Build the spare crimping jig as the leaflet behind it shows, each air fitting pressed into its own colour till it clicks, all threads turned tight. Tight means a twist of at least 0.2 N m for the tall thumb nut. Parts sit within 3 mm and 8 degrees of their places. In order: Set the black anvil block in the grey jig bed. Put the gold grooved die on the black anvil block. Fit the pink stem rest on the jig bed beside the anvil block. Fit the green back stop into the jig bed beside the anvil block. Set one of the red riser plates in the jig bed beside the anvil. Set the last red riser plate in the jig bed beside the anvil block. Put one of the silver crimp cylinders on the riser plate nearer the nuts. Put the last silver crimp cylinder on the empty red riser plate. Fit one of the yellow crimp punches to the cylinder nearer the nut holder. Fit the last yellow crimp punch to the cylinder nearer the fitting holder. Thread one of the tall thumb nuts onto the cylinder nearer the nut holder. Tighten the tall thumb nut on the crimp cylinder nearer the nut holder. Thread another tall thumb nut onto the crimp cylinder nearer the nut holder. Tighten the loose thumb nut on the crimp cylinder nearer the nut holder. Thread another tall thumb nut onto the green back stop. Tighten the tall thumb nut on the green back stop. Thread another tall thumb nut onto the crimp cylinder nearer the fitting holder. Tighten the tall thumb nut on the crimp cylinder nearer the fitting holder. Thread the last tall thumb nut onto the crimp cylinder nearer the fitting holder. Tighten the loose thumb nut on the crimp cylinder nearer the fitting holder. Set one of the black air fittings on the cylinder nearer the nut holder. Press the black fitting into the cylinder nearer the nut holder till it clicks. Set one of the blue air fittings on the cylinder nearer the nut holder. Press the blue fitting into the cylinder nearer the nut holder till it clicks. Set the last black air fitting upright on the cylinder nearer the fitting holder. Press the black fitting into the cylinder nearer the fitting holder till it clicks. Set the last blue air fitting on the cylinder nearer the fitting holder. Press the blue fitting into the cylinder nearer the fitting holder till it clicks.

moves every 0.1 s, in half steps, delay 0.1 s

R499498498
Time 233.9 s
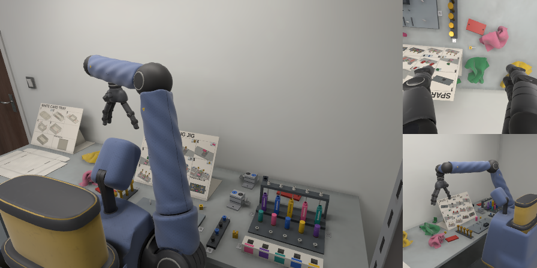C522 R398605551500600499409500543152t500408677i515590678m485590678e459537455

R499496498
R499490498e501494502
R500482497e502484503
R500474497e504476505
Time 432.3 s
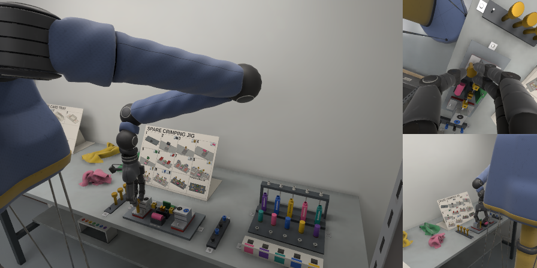C522 R428659468501600499512501599012t500482676i515517677m485517677e528539454

hold
hold
R498498501500492500500t500508497i500494499m500495499
R498498501500484500500t500501500i500499500m500499500
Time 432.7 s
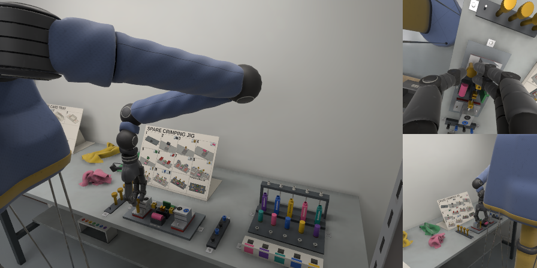C522 R428659468500600498519501598012t500482676i515517677m485517677e528539454

R498498501500468500500t500499500i500501500m500501500
R500498500500450500500t500498500i500503500m500503500
R500498500500428500500t500497500i500504500m500504500e508492491
R499498498500412500500t500495499i500505500m500506500
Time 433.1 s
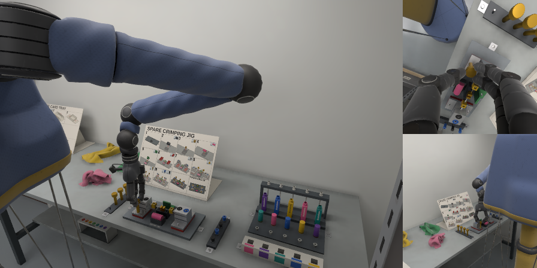C522 R428659468500600498498502600016t500479677i515519677m485518677e528539453

R497498500500404500500t500495499i500506500e506488498
R498498501500402500500t500496500i500503501
R498496501500404500500m500502500e505488496
R500498500500404500500m500501501
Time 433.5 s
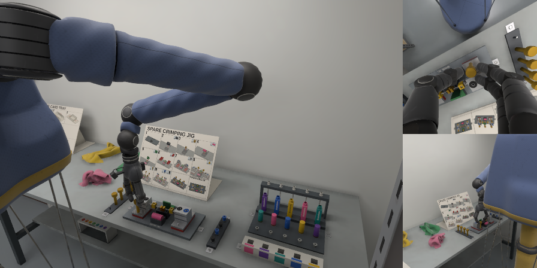C522 R429659469500600499437501577027t500474676i515524678m485523677e528537454

R498498501500404500500e506486498
R497498500500402500500t500501500
R496496501500400500500
R498498501500400500500e502488499
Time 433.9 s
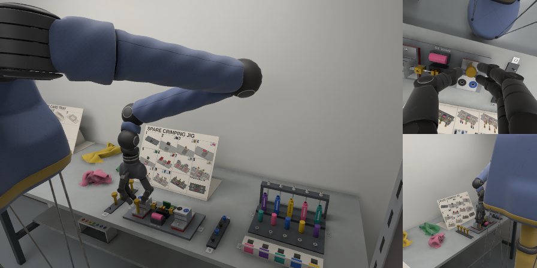C522 R429659469500600499402500517028t500473677i515524678m485524678e528535456

R498498501500398500500
R497498502500400500500
R496498501500400500500e501488502
R496498501500398500500
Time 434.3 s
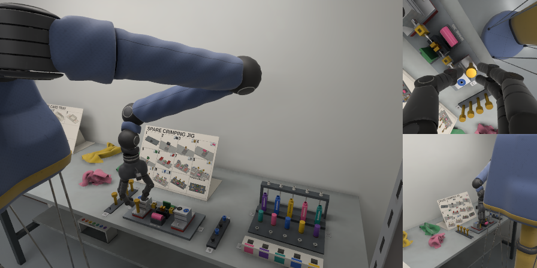C522 R429659469500600499415499448027t500474677i515524678m485524678e528533457

R496498501500400500500
R494498499500400500500e500490503
R494498499500400500500
R494496499500398500500
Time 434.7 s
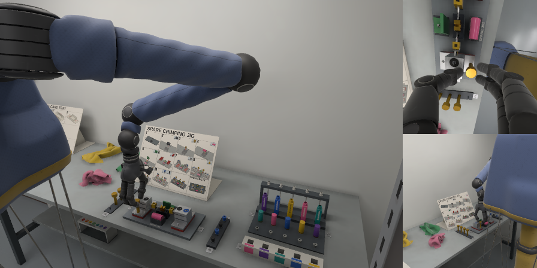C522 R429659470500600499472498404027t500474677i515524678m485524678e527531459

R494498499500398500500e499486506
R496498498500400500500
R496498498500400500500
R496496498500398500500
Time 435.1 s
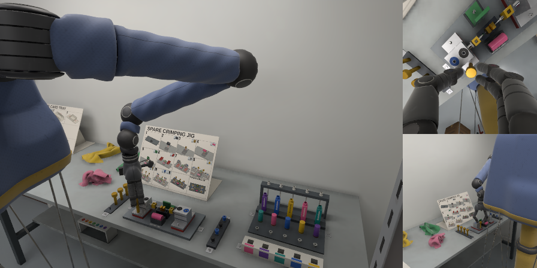C522 R428659470500600498543499410027t500474677i515524678m485524678e526528462

R496496498500398500500e500488503
R496498498500400500500
R495498496500400500500e502486503
R496498495500400500500
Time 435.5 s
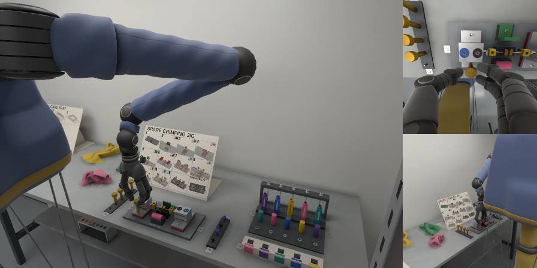C522 R428659469500600498593499462027t500474677i515524678m485524678e525526464

R498498497500398500500
R498498497500398500500e503486500
R498498497500398500500
R499496498500400500500
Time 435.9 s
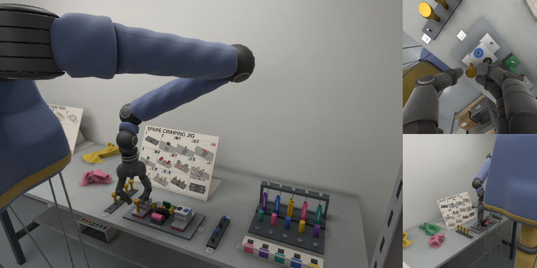C522 R428659469500600499594500534027t500474677i515524678m485524678e524524466

R498498497500404500500e502488499
R498498497500420500500e500472510
R499498498500456500500
hold
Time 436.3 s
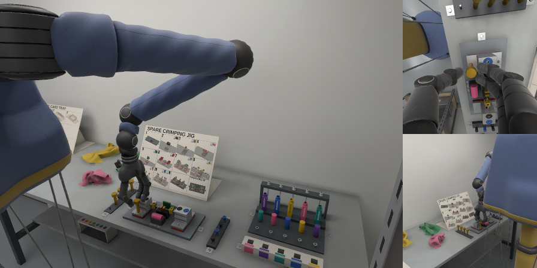C522 R428659468500600499553501585027t500474677i515524678m485524678e523521468

hold
R496498498498504501500t500503500i500496500m500496500
R495498496498506501500t500505500i500494500m500494500
R496498498500510500500t500505500
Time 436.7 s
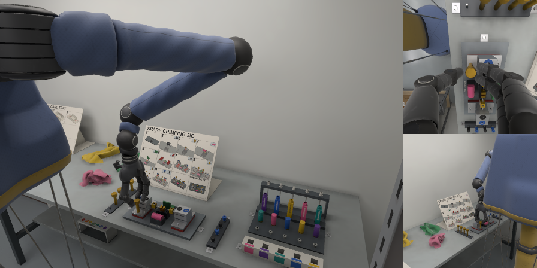C522 R428659469500600499548501588026t500475677i515524678m485524678e523520469

R496498498499516498500t500501500i500499500m500499500
R496498498499536498500t500507497i500494497m500494497e515524476
R496498501500558500500t500514494i500489495m500488495e523540457
R497498500502580499500t500518492i500486494m500484494
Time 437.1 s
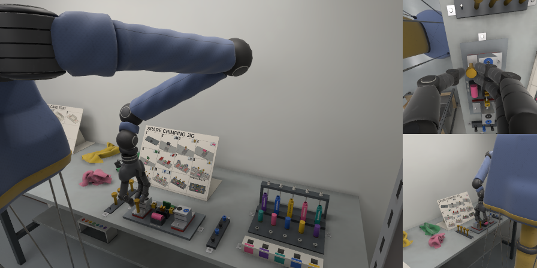C522 R428659468500600498560502580018t500479676i515519678m485520678e523522468

R496496501502594499500t500523489i500482493m500481492
R496496501499598498500t500524488i500481492m500480492
R497496502499598498500e509508485
R497496502502600499500t500523489i500482493
